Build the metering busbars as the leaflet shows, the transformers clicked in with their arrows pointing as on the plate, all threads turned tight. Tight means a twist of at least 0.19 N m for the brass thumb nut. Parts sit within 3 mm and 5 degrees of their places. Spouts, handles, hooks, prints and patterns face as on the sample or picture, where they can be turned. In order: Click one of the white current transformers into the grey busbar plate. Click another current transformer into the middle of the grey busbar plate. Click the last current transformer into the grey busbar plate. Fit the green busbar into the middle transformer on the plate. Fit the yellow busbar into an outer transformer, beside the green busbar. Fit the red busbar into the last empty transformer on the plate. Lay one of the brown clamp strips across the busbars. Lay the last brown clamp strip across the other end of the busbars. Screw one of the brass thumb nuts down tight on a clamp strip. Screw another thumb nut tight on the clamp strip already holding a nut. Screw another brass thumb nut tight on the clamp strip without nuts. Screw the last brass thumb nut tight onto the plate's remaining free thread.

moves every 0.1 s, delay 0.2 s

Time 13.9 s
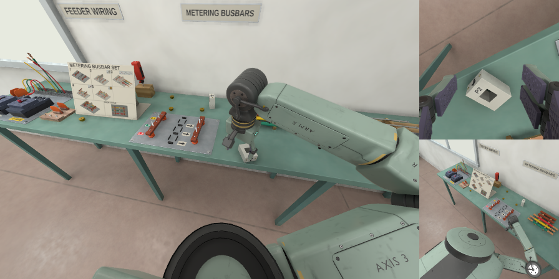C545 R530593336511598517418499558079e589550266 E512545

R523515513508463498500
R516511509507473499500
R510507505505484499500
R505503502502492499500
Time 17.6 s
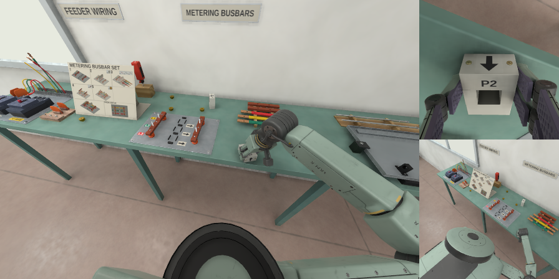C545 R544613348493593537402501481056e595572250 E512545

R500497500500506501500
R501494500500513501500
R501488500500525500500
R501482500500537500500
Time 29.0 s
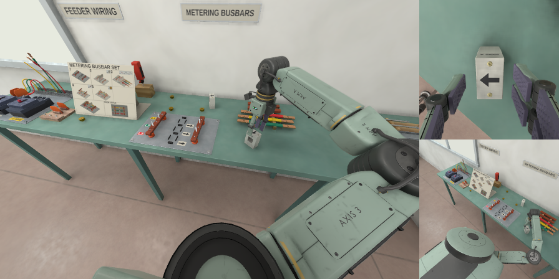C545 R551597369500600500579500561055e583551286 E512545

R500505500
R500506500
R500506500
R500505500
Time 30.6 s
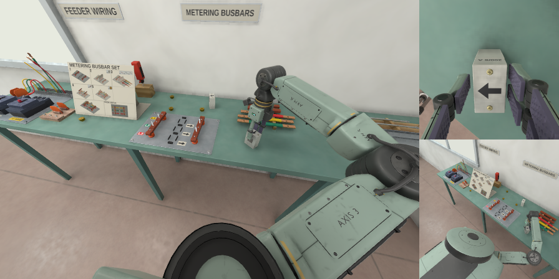C545 R551603369500600500579500561041e584554285 E512545

hold
hold
hold
hold
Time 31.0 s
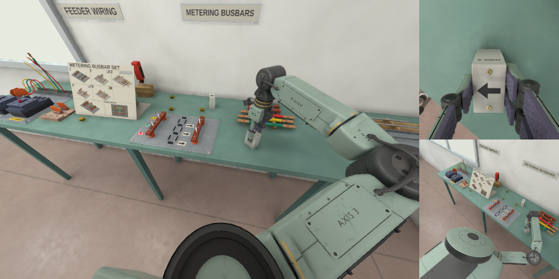C545 R551603369500600500579500561033e584554285 E512545

hold
hold
R500493500
R499484500500499500500
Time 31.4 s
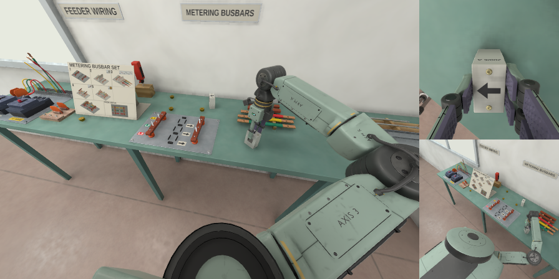C545 R551603369500600500579500561033e584554285 E512545

R493471500500495500500
R484460501500490500500
R470458503499480500500
R455463504499470500500
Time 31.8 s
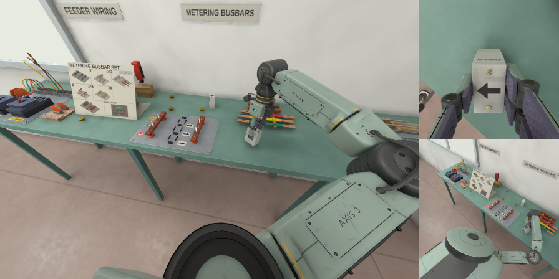C545 R549594369500600500576500565033e582549287 E512545

R445475505499463500500
R440484506499460500500
R439493506498459500500
R438497505498458500500
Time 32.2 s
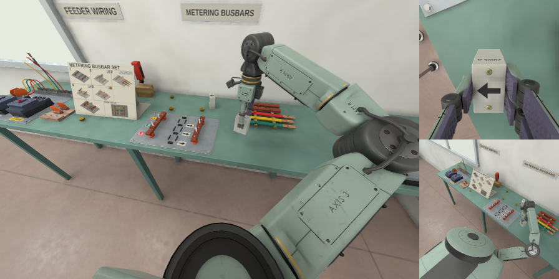C545 R529580371501600499538501592033e573544299 E512545

R436499505499457500500
R438500506500459500500
R438500506499459500500e461493528
R437500506499458499500e457490526
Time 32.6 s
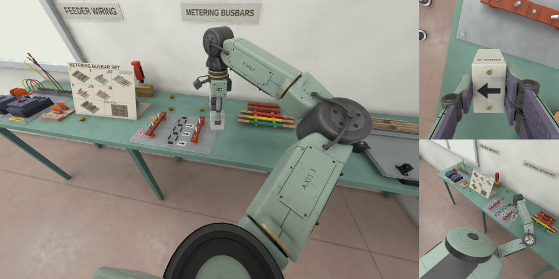C545 R502579373503600497477503597033e559545314 E512545

R437501505500458499500e456496525
R439505505500458499500
R443514506501461500500
R448523505501465500500
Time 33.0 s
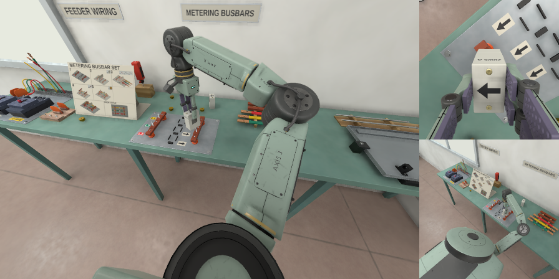C545 R478580375506600498429505570033e544543323 E512545

R463531504500475500500
R478535502500484500500
R491528501501493500500
R498516500
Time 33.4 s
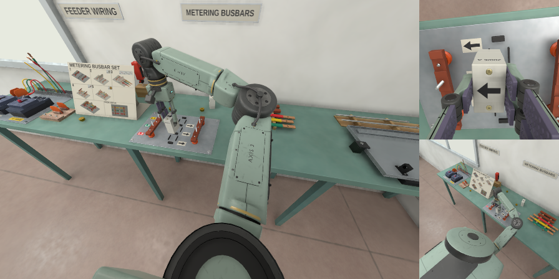C545 R456589377507600501404506527033e528548332 E512545

R500507500
R501503500
R501501500
hold
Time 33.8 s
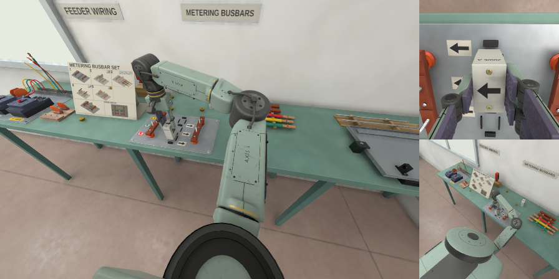C545 R454597378507600502402506521033e528552333 E512545

hold
R500500500
R499502501
R499504502
R499504501
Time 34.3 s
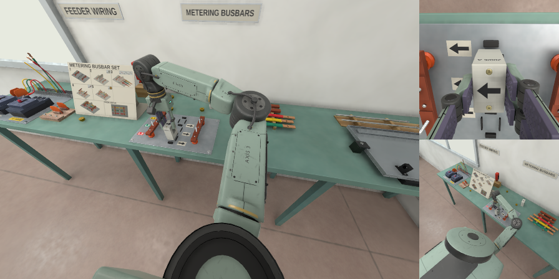C545 R454598378507600502402506521033e528552333 E512545

R500505501500499501500
R500504500
R499502499500500500500
R498500498
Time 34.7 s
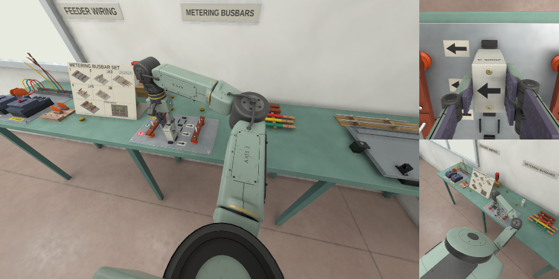C545 R454600378506600502402506520033e528554333 E512545

R500500499499500502500
R502501501498500504500
R503501501498500505500
R502502501499500504500
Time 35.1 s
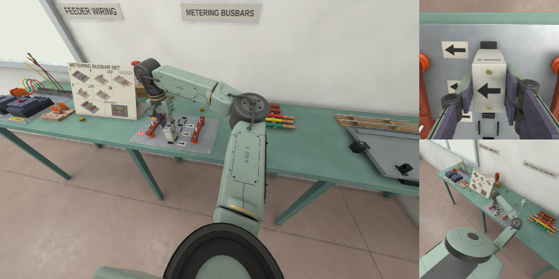C545 R454601378506600502402505520033e528554333 E512545

R502503501
R501504500
R500504500
R500505500
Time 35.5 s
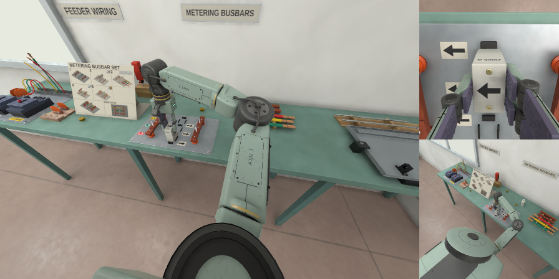C545 R455602379500600500402500520033e531556333 E512545

R500507500
R500509500
R500511500
R500513500
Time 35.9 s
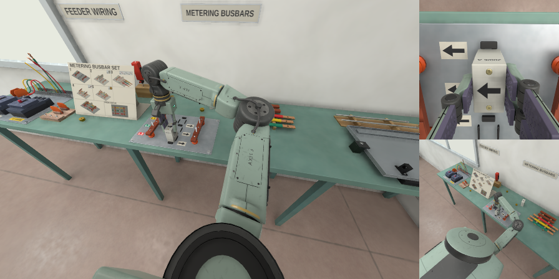C545 R455602379500600500402500520033e531557333 E512545

R500515500
R500517500
R499519500
R500501501
hold
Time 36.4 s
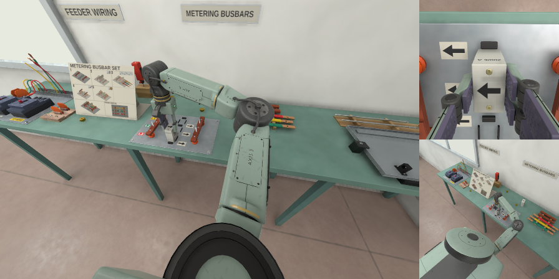C545 R455602379500600500402500520033e531557334 E512545

hold
hold
hold
hold
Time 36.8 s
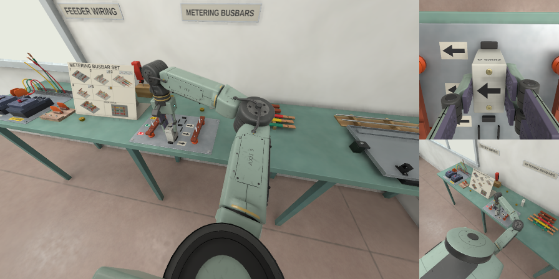C545 R455602379500600500402500520033e531556333 E512545

R499500500
R499499500
hold
hold
hold
R500499500500500500512
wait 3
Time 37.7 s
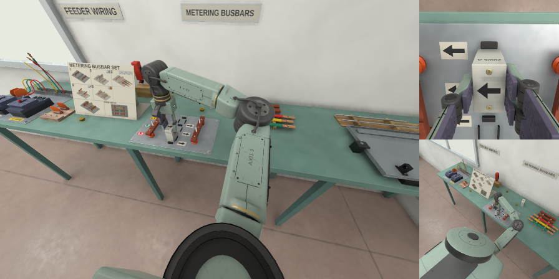C545 R455602378500600500402500520034e531556333 E512545

R500501500
hold
hold
hold
R500493500
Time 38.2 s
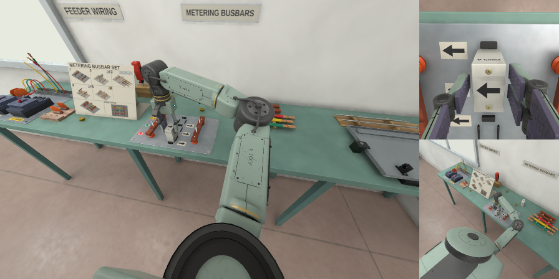C545 R455602378500600500402500520045e531556333 E512545

R500485500
R501477501
R504473503500499500510
R515479510500496500500
R526490517500494500500
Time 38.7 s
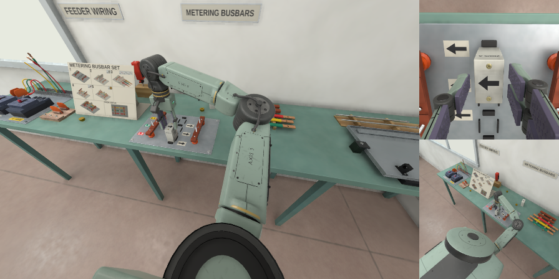C545 R455595379500600500402500520045e530552332 E512545

R539497526499491500500
R547498531499489500500e516493492
R551498534500488500500e514491492
R552498534501487500500
